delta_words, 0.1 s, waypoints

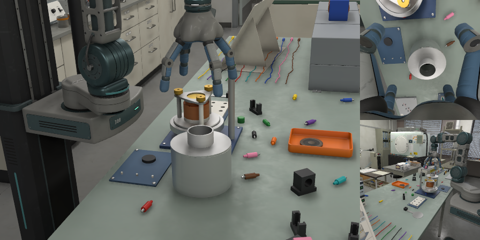R 32 339 1053, 0 100 0, 41 0 -91, 158, tips 0 -89 157, 88 0 157, 0 88 157, -89 0 157. Base. Camera 567, -2 39 92, 100 4 0

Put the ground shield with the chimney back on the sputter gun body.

R down 30 near 40 ccw 46 close 1t500500500i500500500m500500500r500500500 B500500500
